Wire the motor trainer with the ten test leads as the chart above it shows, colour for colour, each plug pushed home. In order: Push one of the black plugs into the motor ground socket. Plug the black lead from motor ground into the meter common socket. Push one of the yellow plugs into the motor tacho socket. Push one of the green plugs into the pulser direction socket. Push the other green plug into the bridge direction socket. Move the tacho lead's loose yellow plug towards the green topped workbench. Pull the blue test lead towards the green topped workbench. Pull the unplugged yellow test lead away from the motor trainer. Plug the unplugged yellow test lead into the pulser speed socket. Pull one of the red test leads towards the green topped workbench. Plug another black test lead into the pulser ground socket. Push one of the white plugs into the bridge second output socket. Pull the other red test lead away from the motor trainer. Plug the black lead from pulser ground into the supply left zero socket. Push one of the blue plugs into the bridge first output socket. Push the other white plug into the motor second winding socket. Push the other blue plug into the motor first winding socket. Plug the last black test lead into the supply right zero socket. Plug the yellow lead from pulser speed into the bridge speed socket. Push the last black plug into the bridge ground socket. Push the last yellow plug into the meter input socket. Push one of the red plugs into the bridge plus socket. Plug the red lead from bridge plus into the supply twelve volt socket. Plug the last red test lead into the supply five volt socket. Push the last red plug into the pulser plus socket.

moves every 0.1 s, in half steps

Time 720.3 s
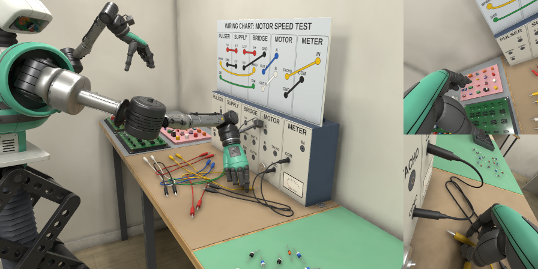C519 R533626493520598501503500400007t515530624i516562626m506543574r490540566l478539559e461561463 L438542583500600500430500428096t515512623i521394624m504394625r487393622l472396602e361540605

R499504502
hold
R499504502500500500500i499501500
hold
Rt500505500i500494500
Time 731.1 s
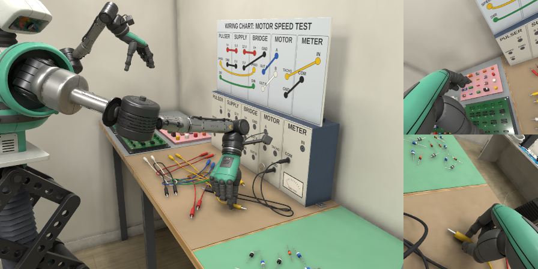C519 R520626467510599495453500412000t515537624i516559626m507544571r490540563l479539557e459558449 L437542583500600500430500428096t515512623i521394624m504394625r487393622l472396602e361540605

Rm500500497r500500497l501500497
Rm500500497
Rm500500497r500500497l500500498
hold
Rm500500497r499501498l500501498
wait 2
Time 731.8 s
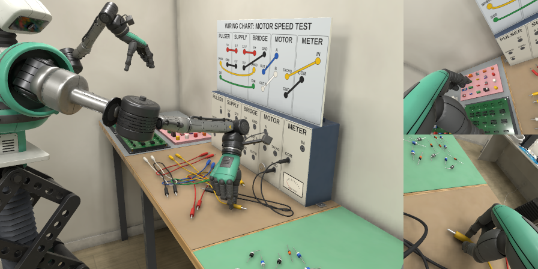C519 R520626467510599495452500412000t515537624i516558626m507544565r490540559l479540553e459558449 L437542583500600500430500428096t515512623i521394624m504394625r487393622l472396602e361540605

Rt501509497i502488496m500501498r500501498l500501499
R502502501m500501498
R502500501t501510497m500501498l500501499
R502498501r500501499l500501499
R501496503
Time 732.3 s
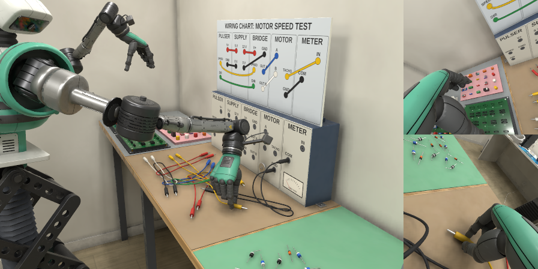C519 R520626467510599495453500412000t515536624i516558626m507545563r490541557l478541551e459558449 L438542583500600500430500428096t515512623i521394624m504394625r487393622l472396602e361540605

R501492503
R500486500r499501499
R500480500501498498500
R502474504505494487500
R508468507512488477500
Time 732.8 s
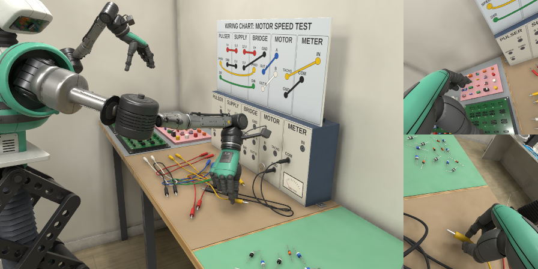C519 R521622468514599497454503411000t515536624i516558626m507545563r489542556l478542551e459556446 L438542583500600500430500428096t515512623i521394624m504394625r487393622l472396602e361540605

R512464512512484472500
R514460515510484471500
R517458522507488472500
R520456521504490474500
R522456522502490473500
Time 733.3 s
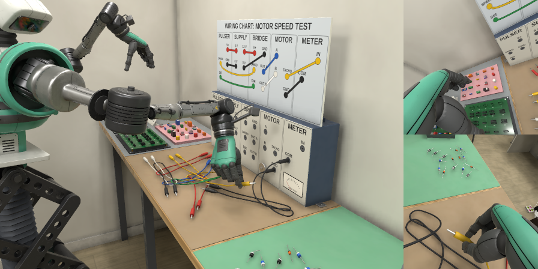C519 R527611473539592507470520407000t515536624i516558626m507545563r489542556l478542551e456550437 L438542583500600500430500428096t515512623i521394624m504394625r487393622l472396602e361540605

R523456521502490473500
R521456519499492474500
R521456519498492476500
R522456518496492479500
R523454516495492481500t502510497r500501500
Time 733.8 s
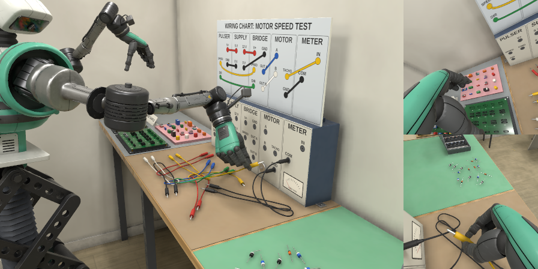C519 R533599478557582509482524405000t515536625i516558626m507545563r489542556l478542551e456548436 L438542583500600500430500428096t515512623i521394624m504394625r487393622l472396602e361540605

R522454518495492481500
R522454518495492481500
R522456518495492481500
R522458518496490484500
R518474517498482496500
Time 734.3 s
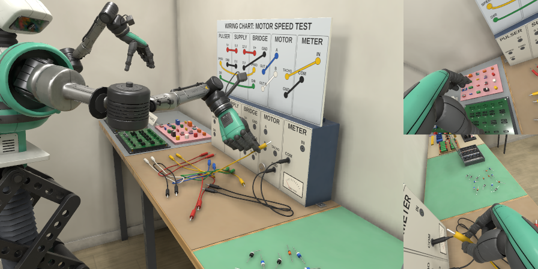C519 R539588483567573511493522403000t515536625i516558626m507545563r490543556l478542551e457548437 L438542583500600500430500428096t515512623i521394624m504394625r487393622l472396602e361540605

R510494515500474512500
R503510511502470520500
R499518509505472524500
R498522508503472525500
R498522508502472527500
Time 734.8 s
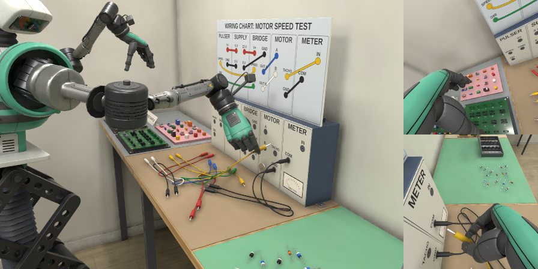C519 R539592486547584528513524404000t516536625i516558626m507545563r490543556l478542551e456546436 L438542583500600500430500428096t515512623i521394624m504394625r487393622l472396602e361540605

R498522508502472527500
R498522511503474525500
R498522511503474525500
R498522511503474525500e506498510
R499522509503472525500
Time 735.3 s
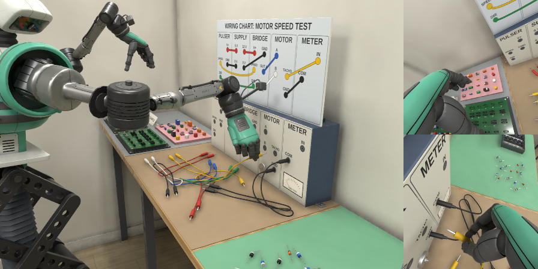C519 R537598489519590538529532410000t516536625i516558626m507545563r490543556l478542551e457547437 L438542583500600500430500428096t515512623i521394624m504394625r487393622l472396602e361540605

R499520509503474523500
R499514506501484514500
R498504503500494507500
hold
hold
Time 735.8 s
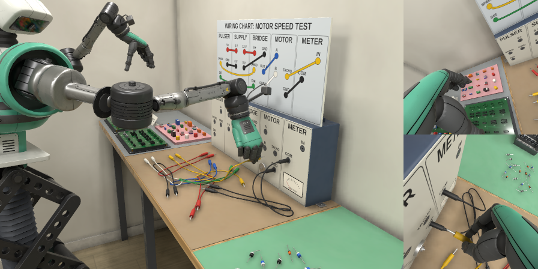C519 R537601490506591540534536413000t516536625i516558626m507545563r490543556l478542551e458547440 L438542583500600500430500428096t515512623i521394624m504394625r487393622l472396602e361540605

hold
hold
R518500506499496497500
R533498511498494496500
R539498516498494496500
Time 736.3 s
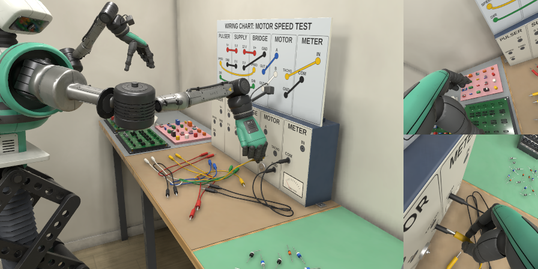C519 R541601491507592540537534414000t516536625i516558626m507545563r490543556l478542551e459548443 L438542583500600500430500428096t515512623i521394624m504394625r487393622l472396602e361540605

R536498517499496497500
R530498513
R520498510
R511498504
R503498502
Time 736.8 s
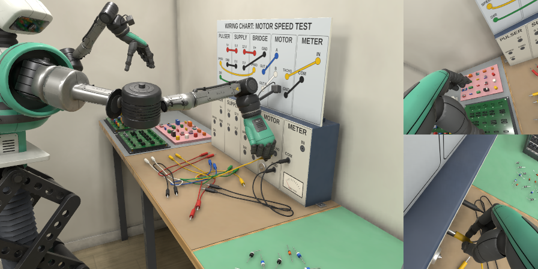C519 R547601494507592540538534414000t515536625i516558626m507545563r490543556l478542551e462550450 L438542583500600500430500428096t515512623i521394624m504394625r487393622l472396602e361540605

Rt503510497
hold
hold
R503498499
R504498500501500498500
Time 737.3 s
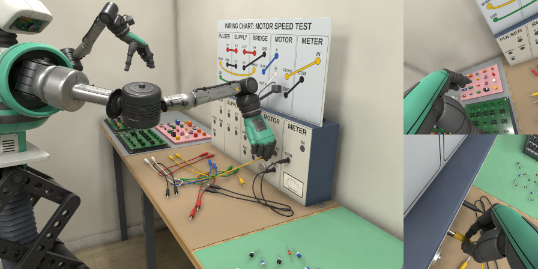C519 R547601494507592540538534414000t516536625i516557626m507545563r490543556l478542551e462550450 L438542583500600500430500428096t515512623i521394624m504394625r487393622l472396602e361540605

R503500502501502494500
R502502501503502490500
R499504502504502489500
R498506503505504491500
R499504502503504495500
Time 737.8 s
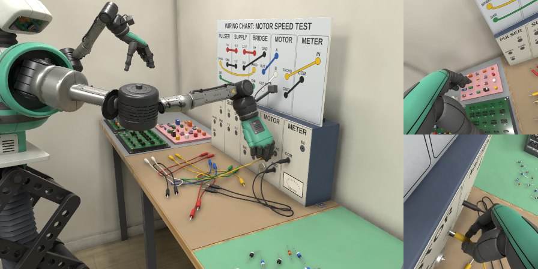C519 R547601495515590542539534414000t516536625i516557626m507545563r490543556l478542551e461550447 L438542583500600500430500428096t515512623i521394624m504394625r487393622l472396602e361540605

hold
hold
R501502503t503509497i501491497
R502502504t503507498i501492497
R504502505t502506498i500494498m500499502r500499501l501499501
R504502505t502505499m500499503r500499502l501499502
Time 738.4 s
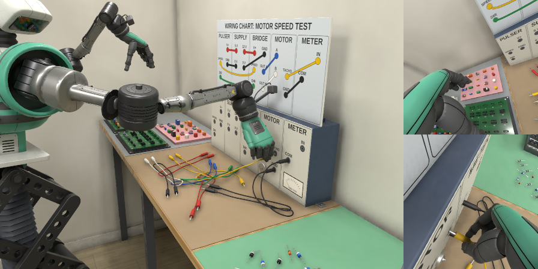C519 R547601495515589542539534414001t515536625i516557626m507545563r490543556l478542551e461550447 L438542583500600500430500428096t515512623i521394624m504394625r487393622l472396602e361540605

R507502504i501495499m500499504r500499503l501499503
R509502505t502504499i501495499m500500503r500499503l500499503
Ri501496499m500500503r500499503l500499503
Rm500500503r500499503
Rl501500502
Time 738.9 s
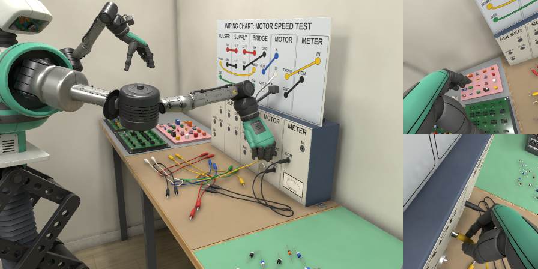C519 R548602495515589542539534414001t515535625i516558626m507544569r490541561l478540555e461551448 L438542583500600500430500428096t515512623i521394624m504394625r487393622l472396602e361540605

Rt501504499
Rt502506498i501494498m500500501r500500501
R502498501499500502500t503515496i502485495
R502494501497502505500t504524491i504476490m500500498r500500498l500500498
R503492499497504510500t505530487i506471486m500500497
R504490500497504510500r500500497
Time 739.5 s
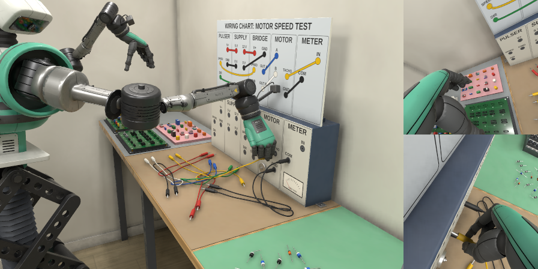C519 R548601495513590541536534413000t514537624i516557626m507544569r490541561l479540555e462551451 L438542583500600500430500428096t515512623i521394624m504394625r487393622l472396602e361540605

R506490501496502507500m500500497r500501497l501501498
R506492501497502505500i506471486m500500497l501501498
R508494502m500500497r500501497l500501498
R510496506
R512498507t507529487m500501498r500501498l500501498
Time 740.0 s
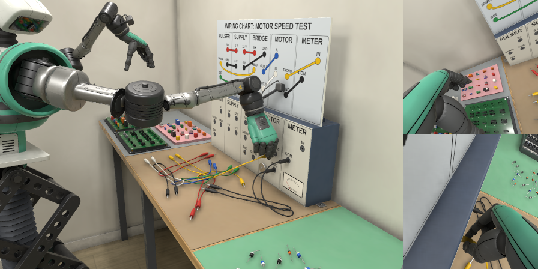C519 R549600495509592539533534412000t513537624i516557626m507544565r490542557l478541552e463550456 L438542583500600500430500428096t515512623i521394624m504394625r487393622l472396602e361540605

R510498506
R505500503
R502502504
hold
hold
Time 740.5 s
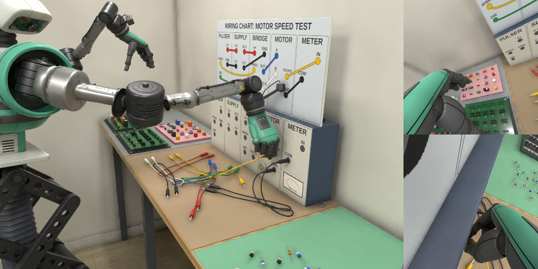C519 R550600496509592539533534412000t513537624i516557626m507545563r490543556l478542551e463550457 L437542583500600500430500428096t515512623i521394624m504394625r487393622l472396602e361540605

hold
R502502504t504516494i503483493
R501504503501498498500t500502500i500498500
R496504500501494498500t500499500i500501500
R489504496501488498500t500499500i500501500
R484504492501486498500t500498499i500501499
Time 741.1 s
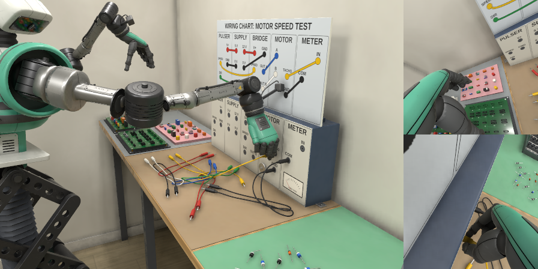C519 R549600496509591540537534414002t514535625i516559626m507545563r490543556l478542551e463550454 L438542583500600500430500428096t515512623i521394624m504394625r487393622l472396602e361540605

R482502491501486498500t500498499i500502499
R485498491501488498500t500497500i500504500
R488498493501492498500t500498500i499503500m500500501
Rt501499500i500501500m500501503r500498503l500499501
R497500501500498500500t501500500i500499500m500499506r500498506l501498505
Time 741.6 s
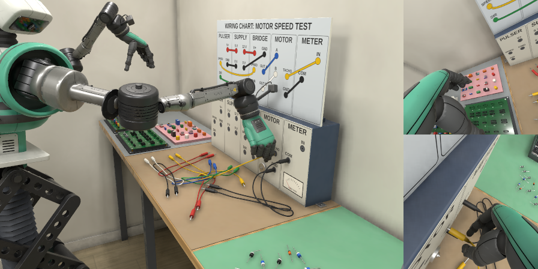C519 R546600494507591541545534417007t514532624i515563626m507545564r490542557l478542551e461550447 L438542583500600500430500428096t515512623i521394624m504394625r487393622l472396602e361540605

Rm500497506r500498505l500498504
Rm499498506l500498506
Rt501502500i500496499m499500506r500500505l500499505
Rt501504500i501493499
R501500498t501504500
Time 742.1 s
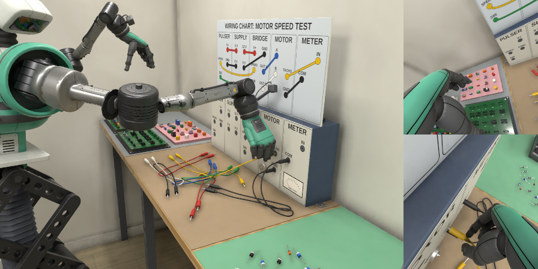C519 R546601494507591541545534418002t515534624i516558625m506544574r490540565l478539559e461550447 L438542583500600500430500428096t515512623i521394624m504394625r487393622l472396602e361540605

Rt500504500i500496500
Rt500504500i500496500
Rt500499500i500498500
Rt501509497i502491497m500500498r500500499l500500499
Rt502520493i503481492m500500497r500500497l501500497
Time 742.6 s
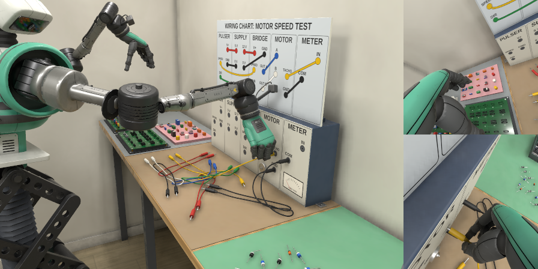C519 R546601494507591541545534418000t515536625i516555626m506544575r490540566l478539560e461550447 L438542583500600500430500428096t515512623i521394624m504394625r487393622l472396602e361540605

Rt503527489i505475488
Rt503527488i503474486m500500497r500500497
R503496502t503527487i502473485m500500497r500500497l501501497
R505496503m500500497
R508496507i505473486m500500497r500500497
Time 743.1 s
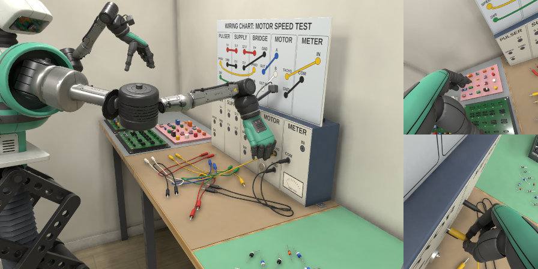C519 R546601494506591541545534417000t515539624i517554625m506544570r490540561l479540555e461550447 L438542583500600500430500428096t515512623i521394624m504394625r487393622l472396602e361540605

R511494509t504526488m500500497r500500497l500500498
R514494511
R515494514m500500497r500501497l500500498
R515496518
R514496515m500500497l500501499
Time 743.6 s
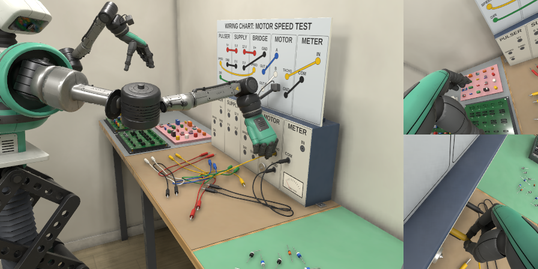C519 R548600495506591540545534417000t513540623i516555626m506544565r491541557l479540552e462550451 L437542583500600500430500428096t515512623i521394624m504394625r487393622l472396602e361540605

R512494514
R512496514m500501498r499501499l500501499
R512496514
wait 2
R514496515t507531484i507466480r500501500l500501500
R513498517t508532483i508465479
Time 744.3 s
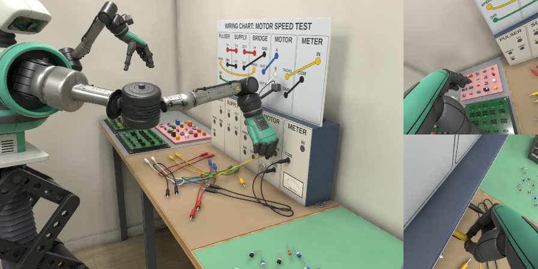C519 R548600495506592540544533417000t512540623i516555626m506545563r490542556l478541551e462551452 L437542582501600500430501428096t515512623i521394624m504394625r487393622l472396602e361540605

R515498518t508533483i508464479
R515500518
hold
R516498516
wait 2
R510500511t507528486i507467482m500499501
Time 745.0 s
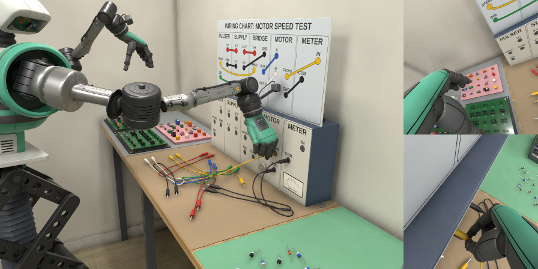C519 R548600495506592540544533417000t512542623i516556626m506545563r490543556l478542551e462551453 L437542582501600500430501428096t515512623i521394624m504394625r487393622l472396602e361540605

R501500505t505514494i503482491m500499504r500499502l500499501
R499500502t503496500i500500498m500499508r500498507l501499504
R496500500t502489502i499507500m500499509r500498509l501498505
R493494496t502488502i499507500l500499504
R489488491i499507500m500499503r500500504
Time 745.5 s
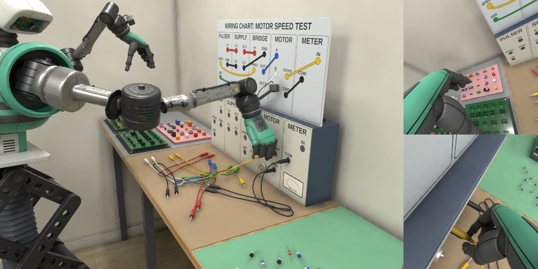C519 R547600496507591541545534417004t514533624i515561625m506544573r490540564l479540556e461550449 L438542583500600500431500428096t515512623i521394624m504394625r487393622l472396602e361540605

R488480486t501497500i500503500m500500502l500500502
R482476483i500501500
R464476486t500501500i500499500
R444480492500498500500l500500501
R439490512497492501500
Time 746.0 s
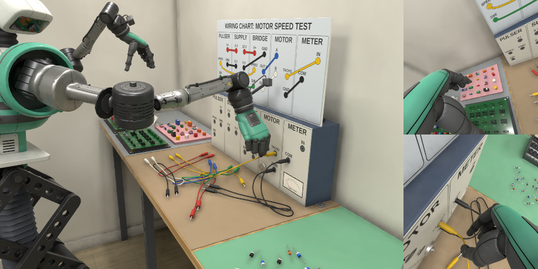C519 R541595492507591541545534417008t515530624i515563625m506544574r490540566l478540558e458547440 L438542583500600500430500428096t515512623i521394624m504394625r487393622l472396602e361540605

R447500531493482500500
R458508543488474500500
R466510545485468498500l501499501
R470510547486464496500e506500510
R468510546487464495500
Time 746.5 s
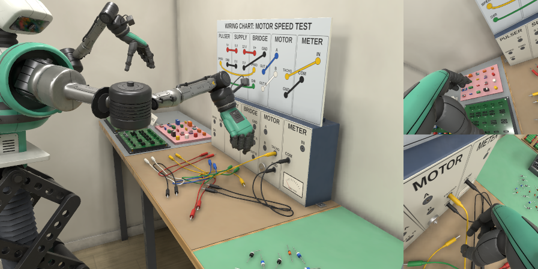C519 R530596500501594533561526425007t515531624i515563625m506544574r490540566l479540559e458547439 L438542583500600500430500428096t515512623i521394624m504394625r487393622l472396602e361540605

R468510546485464494500
R469516544485464494500
R472522544486464492500
R476530540489466491500
R481538535489466491500
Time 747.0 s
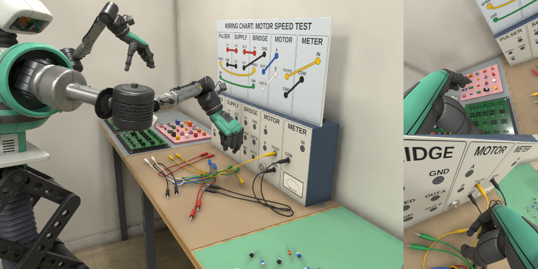C519 R521602512498598519585512449007t515531624i515563625m506544574r490540566l479539559e459549442 L438542583500600500430500428096t515512623i521394624m504394625r487393622l472396602e361540605

R487542530488466488500
R490546524488464488500
R495548520492468490500
R497552517495478492500
R498550515
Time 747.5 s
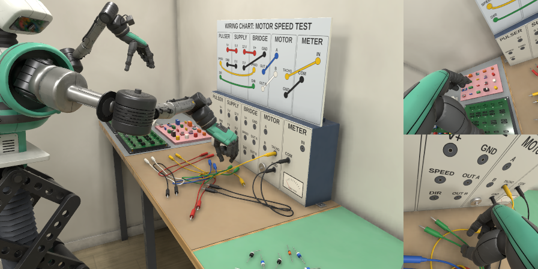C519 R520614518502599511596501473007t515531624i515563625m506544574r490540566l479539559e459553443 L438542583500600500430500428096t515512623i521394624m504394625r487393622l472396602e361540605

R499532509
hold
hold
hold
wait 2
B505502500
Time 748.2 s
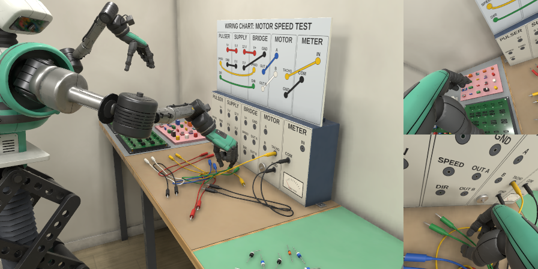C519 R520618519503599511597500474007t515531624i515563625m506544574r490540566l479539559e459555444 L438542583500600500430500428096t515512623i521394624m504394625r487393622l472396602e361540605

B513505500
B520508500
B519507500
B511505500
hold
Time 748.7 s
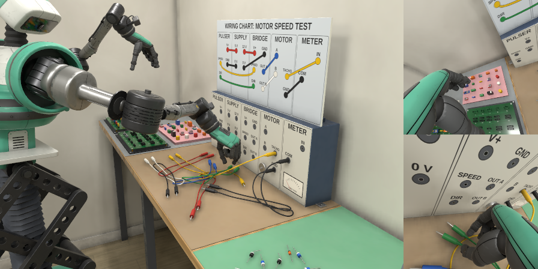C519 R523619528503599510597500474007t515531624i515563625m506544574r490540566l479539559e462555452 L442543592500600499431500428096t515512623i521394624m504394625r487393622l472396602e364540612

hold
hold
hold
hold
hold
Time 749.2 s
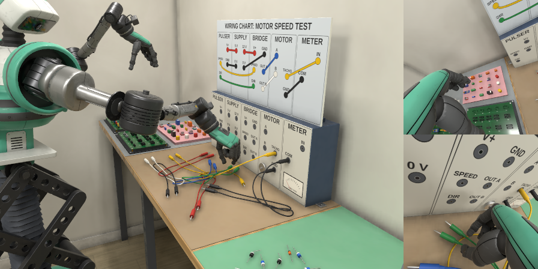C519 R522618526503599511597500474007t515531624i515563625m506544574r490540566l479539559e461555451 L440542589500600500430500428096t515512623i521394624m504394625r487393622l472396602e364540612

hold
hold
hold
hold
R502510515500498500500
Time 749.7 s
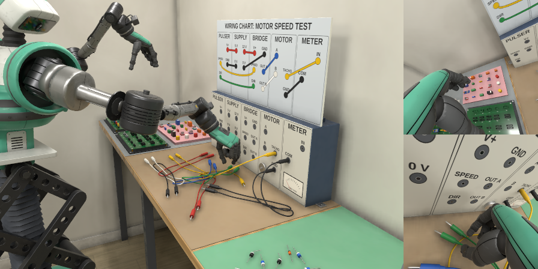C519 R523618526503599511597500474007t515531624i515563625m506544574r490540566l479539559e461555451 L440542590500600500430500428096t515512623i521394624m504394625r487393622l472396602e364540612

R504522528
R502532527498496499500
R501536517
R500530507
R499522502
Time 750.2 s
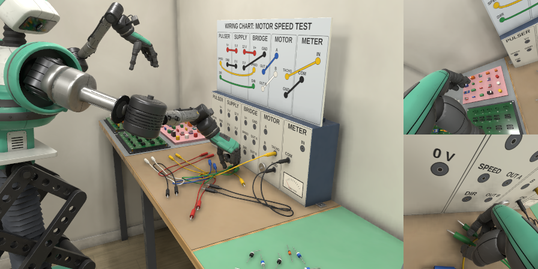C519 R523625531503599510597499476007t515531624i515563625m506544574r490540566l479539559e462559457 L441542590500600500430500428096t515512623i521394624m504394625r487393622l472396602e364540612

R498512499
hold
hold
hold
hold
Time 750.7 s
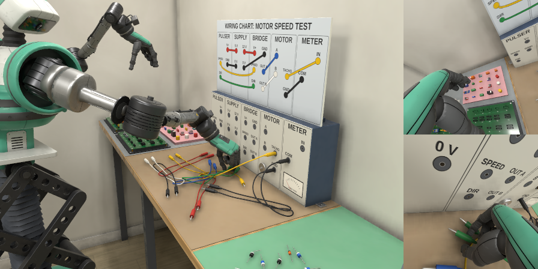C519 R523626531503599510597499476007t515531624i515563625m506544574r490540566l479539559e462559457 L440542590500600500430500428096t515512623i521394624m504394625r487393622l472396602e364540612

Rt500505500i500496500
R501502498
Ri500496500
Rt500506499i500496500
Rt500507499i500496500
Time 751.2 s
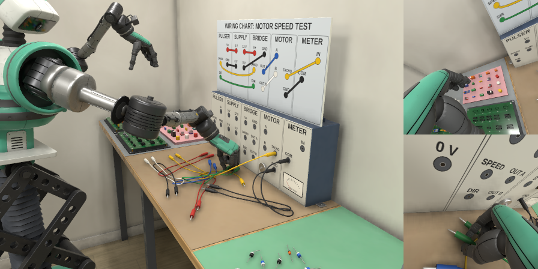C519 R523626531503599510597499476002t515533625i516558626m506544574r490540566l479539559e462559457 L440542590500600500430500428096t515512623i521394624m504394625r487393622l472396602e364540612

Ri500495500
Rt500504499i500498499
Rt501508497i501494497m500500498r500500498l500500499
Rt501510497i501493497m500500497r500500497l500500497
Ri501493498
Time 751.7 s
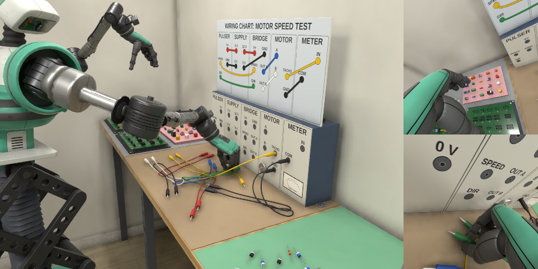C519 R523626531503599510597499476000t515535625i516556625m506544573r490540565l479539558e462559457 L440542590500600500430500428096t515512623i521394624m504394625r487393622l472396602e364540612

Rm500500497r500500497l501500497
Rm500500497r500500497l501501498
Rm500500497l501501498
Rm500500497r500500497l500500498
hold
Rm500500497r500501497l500500498
hold
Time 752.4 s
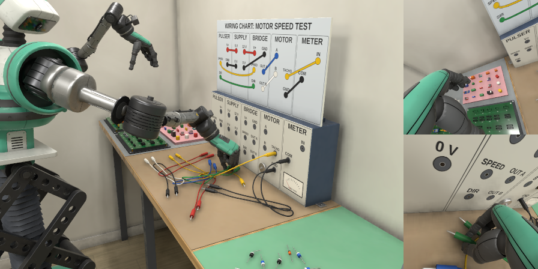C519 R523626531503599510597499476000t515535625i516556625m506544567r490541559l479540553e462559457 L440542590500600500430500428096t515512623i521394624m504394625r487393622l472396602e364540612

Rm500500497l500501499
hold
Rt501510497i501492497m500501498r499501499l500501499
R501500498t501511497m500501498
Rr500501499l500501499
R501498498r500501499
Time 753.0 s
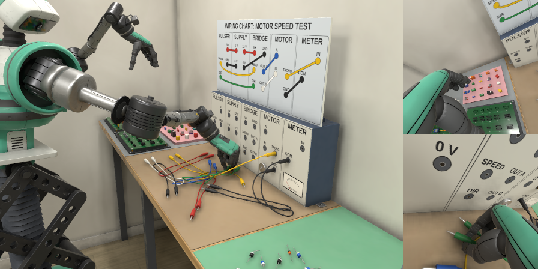C519 R523626531503599510597499476000t515536625i516556625m506545563r490542557l478541551e462559457 L440542590500600500430500428096t515512623i521394624m504394625r487393622l472396602e364540612

R501496498
R500494500t501508498i501493498
R500488500t501505499i501496499m500499501
R500484500m500499503r500500502l501499502
R494482506502498501500r500499503
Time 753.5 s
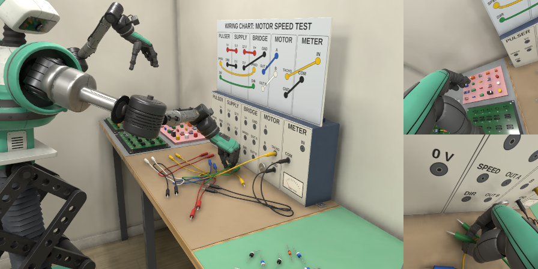C519 R523624531503599510597499476000t515536625i516557626m506544565r490542558l479541552e462559456 L441542590500600500430500428096t515512623i521394624m504394625r487393622l472396602e364540612

R481482521503496499500m500500503l501499503
R467484532505494499500
R460484539505494499500
R460486539505492499500
R462486545505492499500
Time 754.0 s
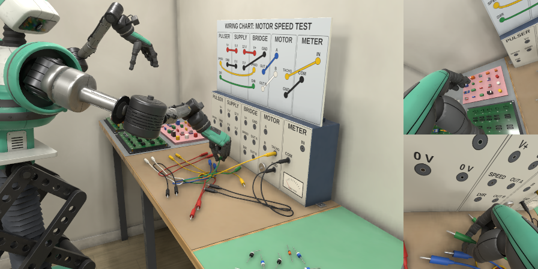C519 R515620540504599515598499482000t515536625i516557626m507544567r490542560l479540554e462559457 L440542590500600500430500428096t515512623i521394624m504394625r487393622l472396602e364540612

R465488547504490500500
R469490552506490501500e506502522
R471492553506488501500
R471494553505488499500
R471494553505488499500
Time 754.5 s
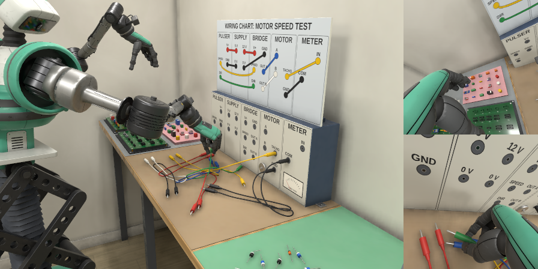C519 R508618552502598519599500490000t515536625i516557626m507544567r490542560l479540554e463561462 L441542590500600500430500428096t515512623i521394624m504394625r487393622l472396602e364540612

R474492552505490499500
R474492552504490500500
R473494554504490500500
R473494554504490500500
R474494552504492500500
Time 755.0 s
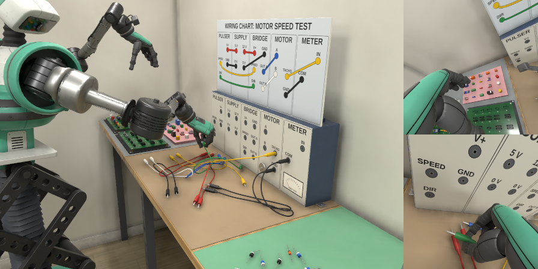C519 R500617567500597523600500500000t515536625i516557626m507544567r490542560l479540554e463564470 L441542590500600500430500428096t515512623i521394624m504394625r487393622l472396602e364540612

R475492553504496500500
R478494552503498499500e501504545
R478494552
R479494550t502505499m500499501r500500501
R478492552503500499500
